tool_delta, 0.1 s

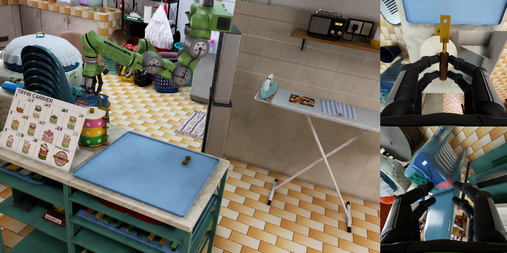R -362 769 2188, -52 85 8, 40 33 -86, 35, tips 18 -26 147, 18 25 146, -18 25 146, -18 -26 146. L -407 653 1532, 0 100 0, -38 0 -92, 12, tips 18 14 145, 18 -13 146, -18 -14 145, -18 14 145. Base. Camera 1761, 5 46 89, 99 -11 0

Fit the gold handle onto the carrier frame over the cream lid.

R500500500500500500501t500500500i500500500m500500500r500500500 L464486503500499500489t500485493i500523489m500523489r500476489 B500500500
